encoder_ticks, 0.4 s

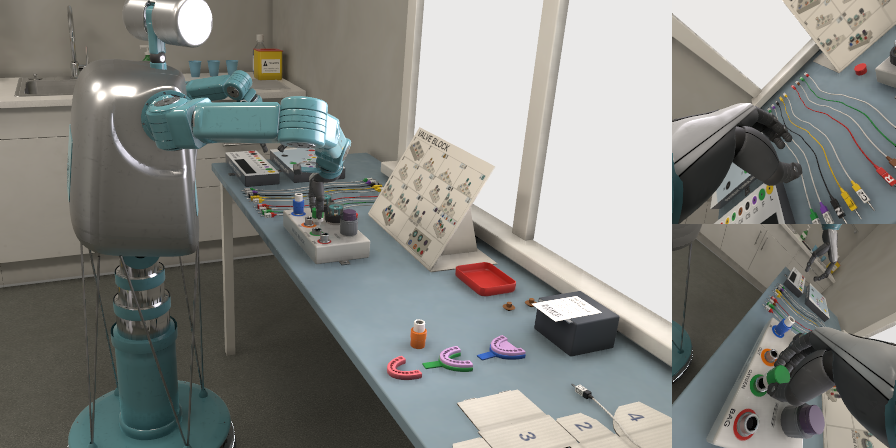R joints 112 48 -123 112 110 -32 -31, 441 -136 112, 0 0 -100, 20 98 0, 22, tips 15 28 124, 24 65 125, 7 65 125. L joints 43 71 -33 132 52 -79 51, 452 308 165, 0 0 -100, -100 0 0, 34, tips 15 -22 124, 24 -72 125, 6 -71 125. Torso joints 284. Base. Camera -139 -1689 716, 35 86 -36, 93 -36 3
3326,2598,653,3326,3299,1681,1698,22,15,28,124,24,65,125,7,65,125,2543,2853,1669,3550,2636,1146,2633,34,15,-22,124,24,-72,125,6,-71,125,284,0,0,2048

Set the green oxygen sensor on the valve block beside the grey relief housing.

3198,2498,824,3105,3520,1314,1111,8,16,47,118,23,57,122,6,55,121,2544,2854,1670,3551,2637,1145,2633,34,15,-22,124,24,-72,125,6,-71,125,283,0,0,2048
